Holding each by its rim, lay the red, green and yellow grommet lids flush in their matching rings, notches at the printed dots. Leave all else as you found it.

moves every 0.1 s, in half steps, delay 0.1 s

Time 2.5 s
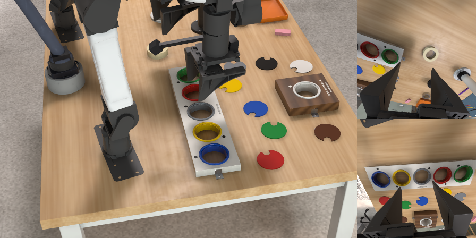C540 R500701503499600501466499594075 L477695568499600499467500594075

hold
R510500495500496498500 L500490506496500494500
R527502488498492498500 L499474514489500485500
R556506466498472496500 L494454532483500479500
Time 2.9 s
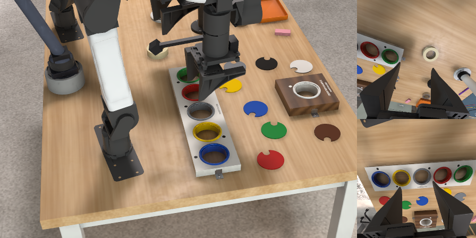C540 R500701502499600501465499594075 L477696568499600499467501594075

R590514440496446496500 L484426555480500473500
R632526408496412496500 L477412575480500473500
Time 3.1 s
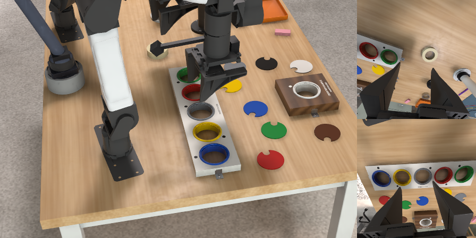C540 R504702499498600500459499591075 L476693572504600496466505594075

R666542383496382496500 L466418588485500479500
R683560368496360496500 L467444580
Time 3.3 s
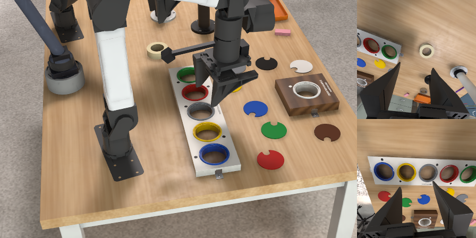C540 R510703494498600500448499585075 L475687576510599493466510593075

R685576362496350496500 L474474560496504494500
R671582371496354496500 L483494539498506496500
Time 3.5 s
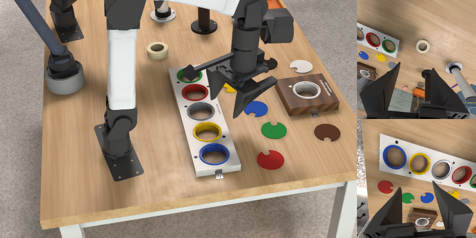C540 R524709484497600499423499564075 L472683583513599492465512593075

R650580387496366496500
R624570410498388496500
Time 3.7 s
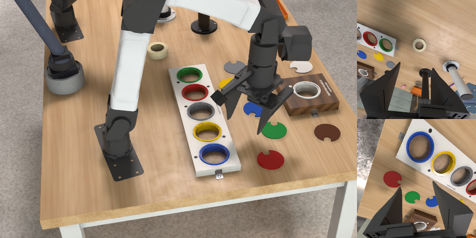C540 R530714478497600499412498547075 L472684584511599492466511593075

R598556436498412494500 L500494504
R567544458498436496500
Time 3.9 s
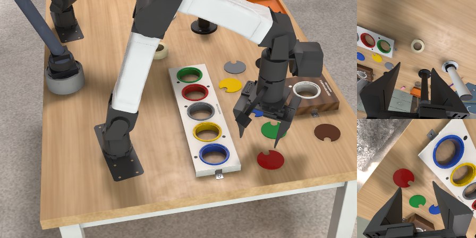C540 R537719472497600498403498524075 L471685584512599492467511594075

R534538476498458500500
R513530487498472502500
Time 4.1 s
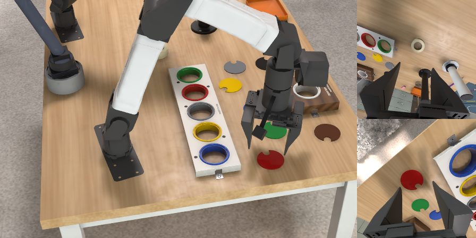C540 R539720471498600498401499516075 L471685584512599492467511594075

R503524492498484504500
L500492502
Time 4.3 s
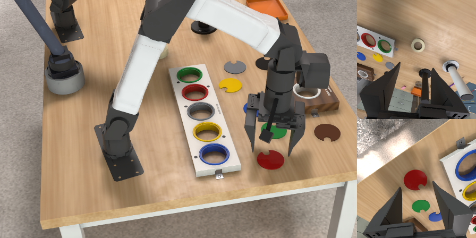C540 R540721470499600498401499511075 L472685584512599492468511594075

hold
hold
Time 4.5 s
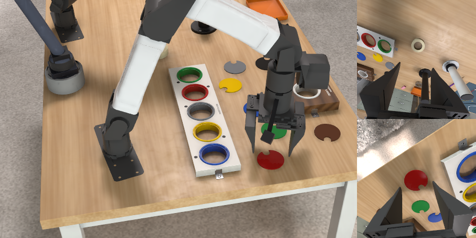C540 R540721470499600498401499510075 L472685584512599492468511594075

hold
R503510492496496496500
R510504493493494490500
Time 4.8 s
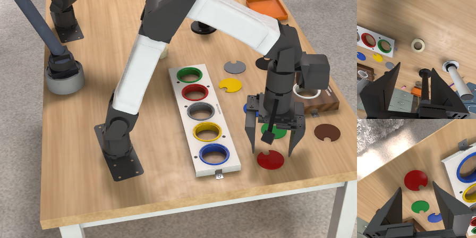C540 R540721470499600498400499510075 L472685584512599492468511594075

R513506491493494486500
R511506491493494486500
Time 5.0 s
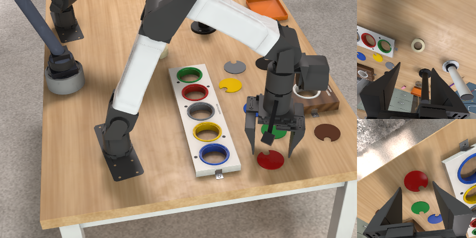C540 R540723470499600497400500509075 L472685584512599492468511594075

R509506491
R505502490495496490500
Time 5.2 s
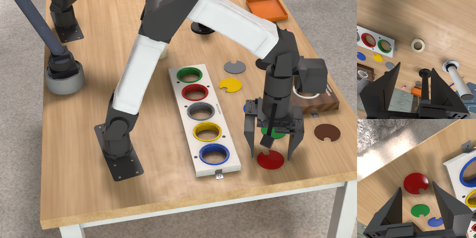C540 R540724470501600496400501508075 L472685584512599492468511594075

R497502492494496494500
R490504493496496496500
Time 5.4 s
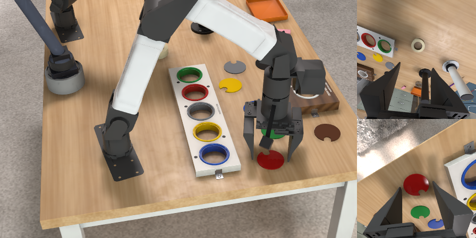C540 R540725470502600496400502508075 L472685584512599492468511594075

R488502495496496498500
hold
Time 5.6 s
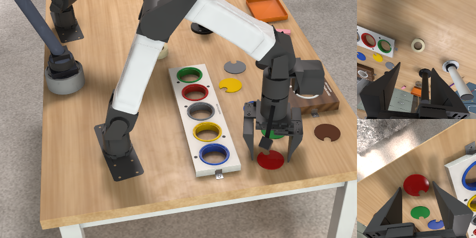C540 R540725469503600496400504507075 L472685584512599492468511594075

hold
hold
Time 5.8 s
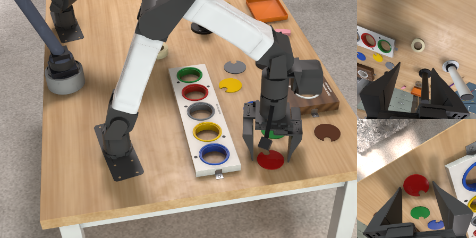C540 R540725470504600496400504507075 L472685584512599492468511594075

R490502495498498502460
R490502495498498502460
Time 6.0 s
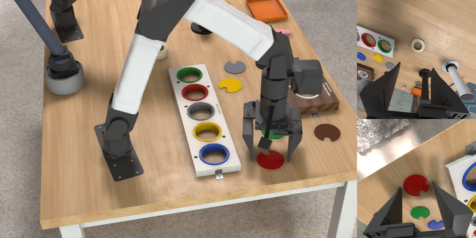C540 R540725469503600495400504507064 L472685584512599492468511594075

R490502495498498502460
R492502495498498502490
